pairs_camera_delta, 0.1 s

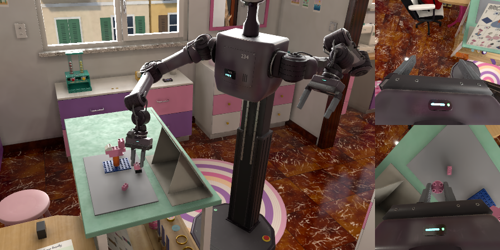R -222 172 1512, -10 99 14, -97 -13 22, 30. L 449 -54 1218, -46 89 5, -50 -31 81, 110. Base. Camera 961, 2 -89 -45

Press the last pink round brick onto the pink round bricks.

R: position x=-17 y=-30 z=+19 rotation rx=-0.1 ry=+7.9 rz=+4.2 grip=-11 | L: position x=-1 y=+1 z=+3 rotation rx=+0.1 ry=+0.5 rz=-0.2 | base forward=+0 left=+0 turn_left=+0.0
